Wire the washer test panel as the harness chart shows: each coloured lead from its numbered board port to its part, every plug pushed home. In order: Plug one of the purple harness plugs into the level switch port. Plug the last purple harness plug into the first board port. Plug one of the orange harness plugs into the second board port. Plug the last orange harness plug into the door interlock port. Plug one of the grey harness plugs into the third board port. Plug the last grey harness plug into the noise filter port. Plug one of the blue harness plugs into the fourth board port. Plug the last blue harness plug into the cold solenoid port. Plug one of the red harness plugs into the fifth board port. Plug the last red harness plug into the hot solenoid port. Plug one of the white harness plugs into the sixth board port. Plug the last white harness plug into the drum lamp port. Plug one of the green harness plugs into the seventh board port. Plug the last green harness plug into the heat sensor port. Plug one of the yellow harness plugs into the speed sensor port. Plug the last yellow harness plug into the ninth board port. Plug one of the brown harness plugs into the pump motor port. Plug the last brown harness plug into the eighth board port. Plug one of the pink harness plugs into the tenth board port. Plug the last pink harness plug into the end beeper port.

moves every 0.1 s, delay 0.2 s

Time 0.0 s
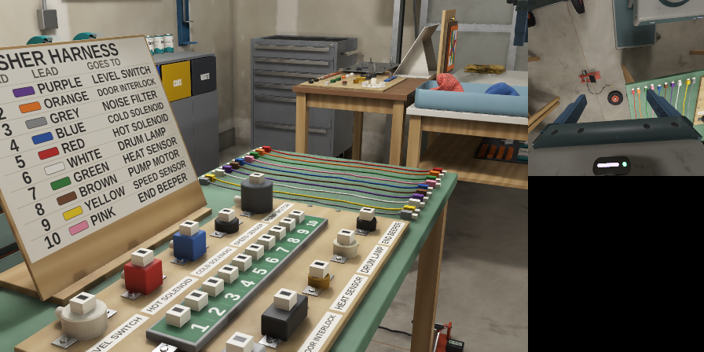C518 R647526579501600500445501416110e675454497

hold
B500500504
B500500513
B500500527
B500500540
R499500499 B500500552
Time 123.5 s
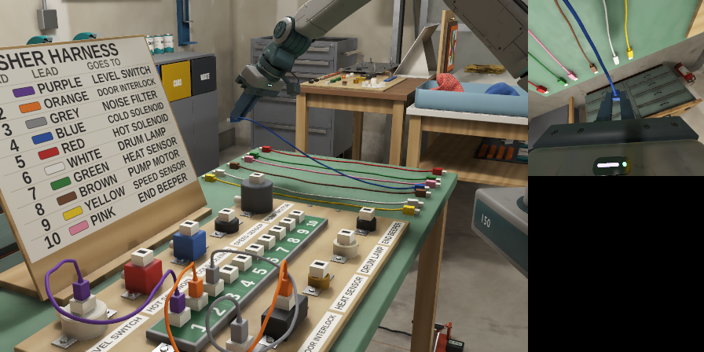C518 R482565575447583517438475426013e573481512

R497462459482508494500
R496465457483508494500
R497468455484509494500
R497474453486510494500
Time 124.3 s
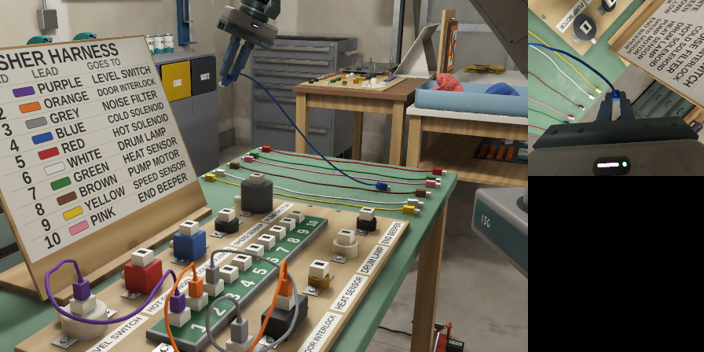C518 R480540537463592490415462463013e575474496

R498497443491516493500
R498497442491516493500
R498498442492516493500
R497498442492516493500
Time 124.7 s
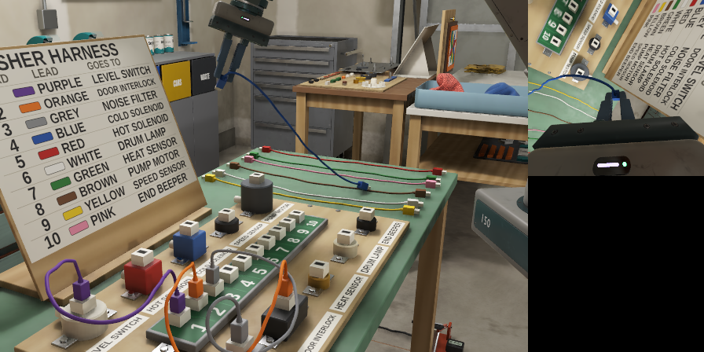C518 R479538513469594486406467488013e577471485

R497498442491516493500
R498499443491515494500
R499501444491515494500
R500506446490513495500
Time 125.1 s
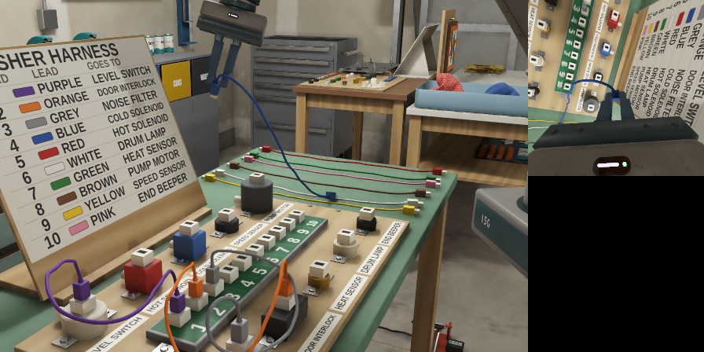C518 R478538488474595482404476514013e577471476

R500513448489511496500
R502521452488509497500
R505527455488507498500e501501489
R506534458487505500500e500501492
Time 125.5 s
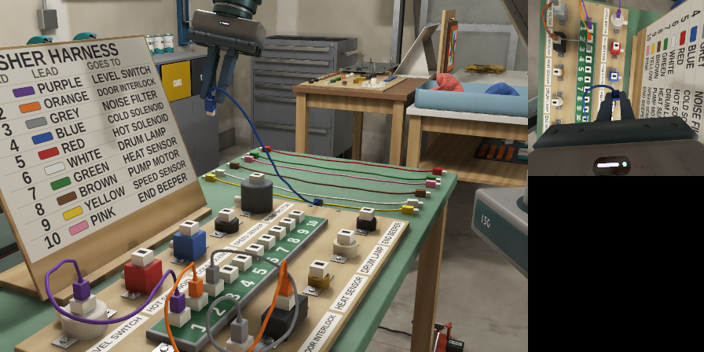C518 R478543466476593472407486533013e578471470

R507538460486503501500
R507541463485503502500
R507541464486503502500
R507540467488502502500
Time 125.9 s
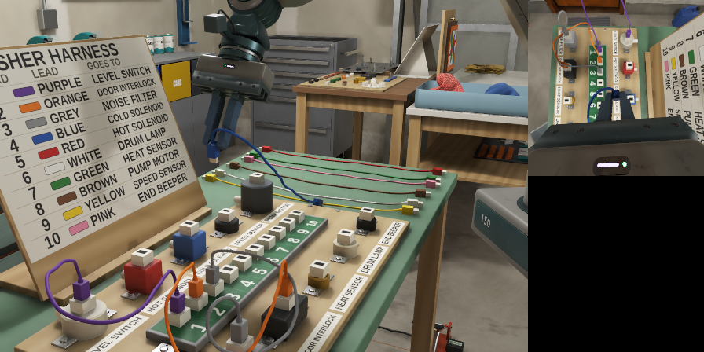C518 R481559448474585455409493541013e576472468

R506539471489502501500
R505535478491501501500
R504531484493501501500
R503524489
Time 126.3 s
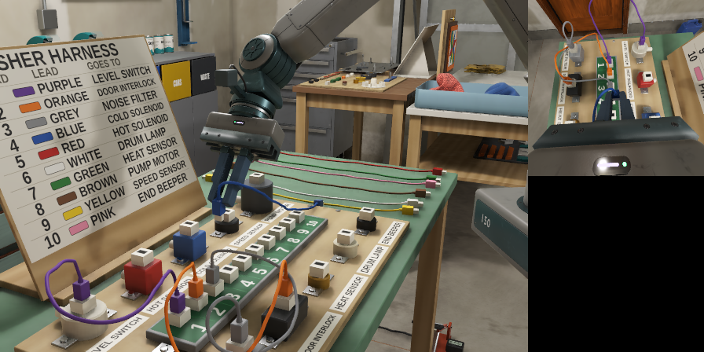C518 R484575436471577443410498544013e571477469

R501519494498501500500
R501512498499500500500
R500507500
hold
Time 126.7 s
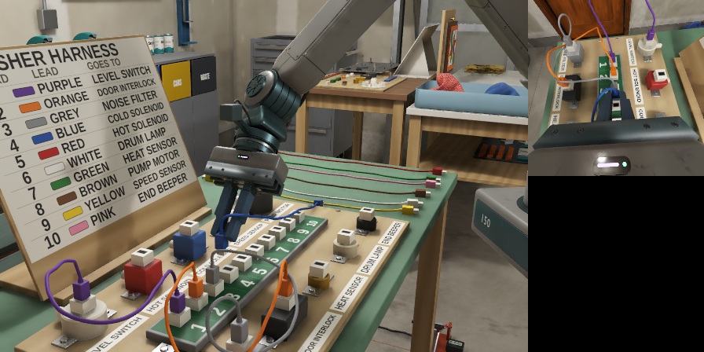C518 R484584433470574440410500544013e566480470

R500501500
hold
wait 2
R502504502
R503508504500501500500
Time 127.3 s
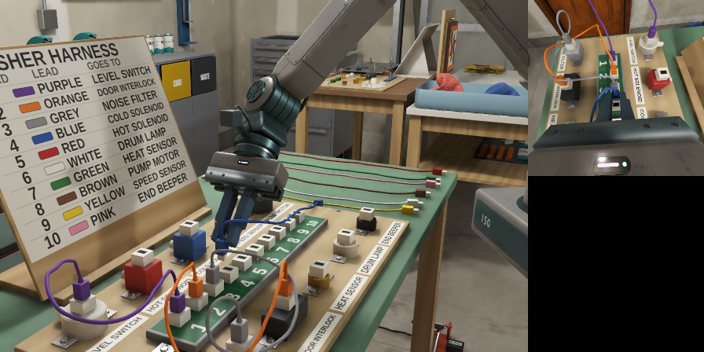C518 R484584433470574440410500544013e566481470

R504510506
R504509505
R503508502
R501507500
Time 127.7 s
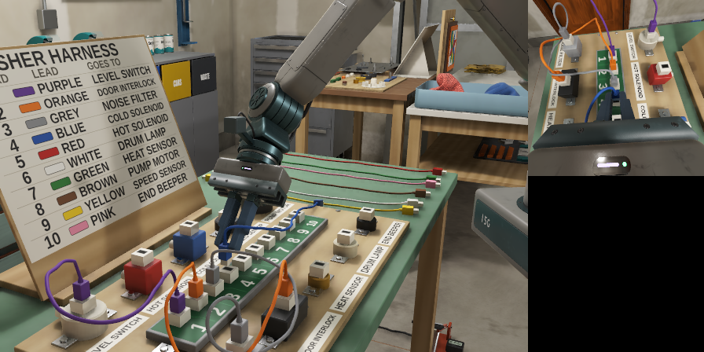C518 R486588435469574440411500545013e565482471

R499507499
R499507499500500499500
hold
R499505499
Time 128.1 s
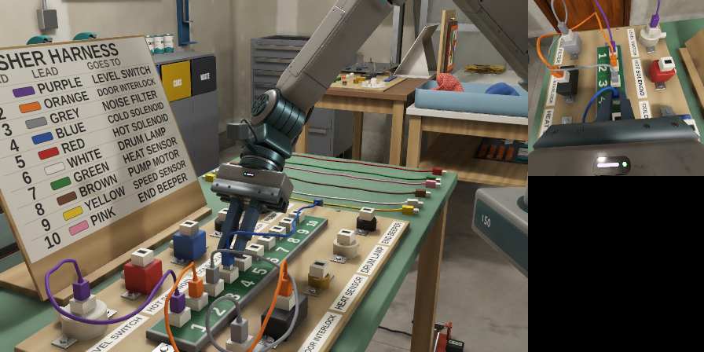C518 R486590435470574440411500545013e564483471

R499504499501500500500
hold
hold
R499507498
